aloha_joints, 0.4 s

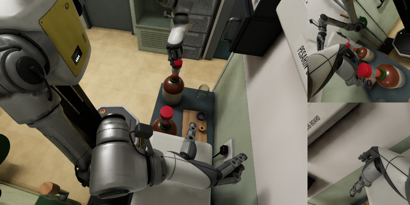R joints 14 24 26 143 38 -88 82, 555 -375 1128, 63 68 -37, 73 -69 -3, 104, tips 9 -10 133, 25 112 135, 7 113 135, -11 113 131. L joints 78 62 -77 126 105 -42 -52, 519 59 989, 25 -17 -95, 47 88 -3, 38, tips 12 -13 134, 16 -88 135, 7 -47 80, -11 -44 71. Torso joints 727. Base. Camera 417 -483 1474, -1 53 -85, 100 0 -2
[1.366, 1.075, -1.345, 2.200, 1.835, -0.737, -0.903, 0.37, 0.012, -0.013, 0.134, 0.016, -0.088, 0.135, 0.007, -0.047, 0.080, -0.011, -0.044, 0.071, 0.238, 0.417, 0.448, 2.493, 0.663, -1.530, 1.425, 1.00, 0.009, -0.010, 0.133, 0.025, 0.112, 0.135, 0.007, 0.113, 0.135, -0.011, 0.113, 0.131, 0.727, 0.000, 0.000, 0.000]

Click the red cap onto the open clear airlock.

[1.380, 1.082, -1.332, 2.193, 1.868, -0.753, -0.916, 0.37, 0.012, -0.013, 0.134, 0.016, -0.088, 0.135, 0.007, -0.047, 0.080, -0.011, -0.044, 0.071, 0.238, 0.417, 0.448, 2.493, 0.663, -1.529, 1.425, 1.00, 0.009, -0.010, 0.133, 0.025, 0.112, 0.135, 0.007, 0.113, 0.135, -0.011, 0.113, 0.131, 0.727, 0.000, 0.000, 0.000]
